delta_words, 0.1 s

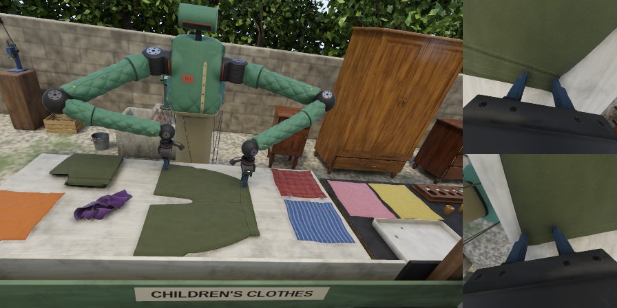R -275 747 1134, 0 100 0, 9 0 -100, 49. L 162 746 1048, 0 100 0, -9 0 100, 49. Base. Camera 1565, 6 48 87, 99 -12 0

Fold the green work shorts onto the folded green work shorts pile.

R down 3 L down 2 near 1 tipaway 0 B500500500
